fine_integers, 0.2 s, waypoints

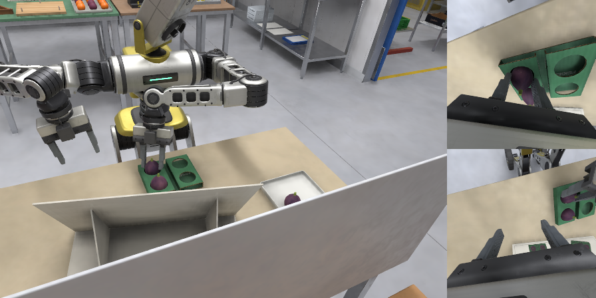R 349 -283 149, -1 17 -98, -3 98 17, 78. L 329 -90 43, 30 -16 -94, 47 88 0, 43. Base. Camera 1113 -237 712, -71 35 -61, 39 92 7
34919,-28316,14863,448,-31181,-2732,7850,32887,-9001,4321,6839,27171,-1194,4256,0,0,0

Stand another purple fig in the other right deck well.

34908,-28320,14889,450,-31180,-2732,7850,32904,-8998,4049,6847,27165,-1191,5556,4,-1,0
